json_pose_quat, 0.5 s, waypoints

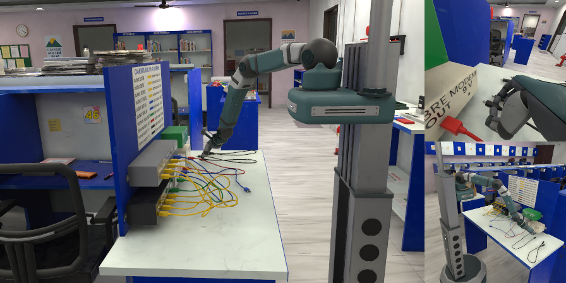R 526 -523 29, 57 3 -82, 1 -100 -3, 2, tips 18 34 106, 18 57 108, 6 45 63. Base. Camera 293 1182 546, 10 -97 -24, -100 -9 -3
{"arm": {"position": [0.526, -0.523, 0.029], "rotation": [0.017, -0.954, 0.000, -0.300], "gripper": 0.002, "thumb": [0.018, 0.034, 0.106], "index": [0.018, 0.057, 0.108], "middle": [0.006, 0.045, 0.063]}, "base": [0.000, 0.000, 0.000]}

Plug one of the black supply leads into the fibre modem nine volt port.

{"arm": {"position": [0.536, -0.523, 0.032], "rotation": [0.014, -0.954, -0.011, -0.300], "gripper": 0.000, "thumb": [0.018, 0.038, 0.105], "index": [0.019, 0.052, 0.106]}}
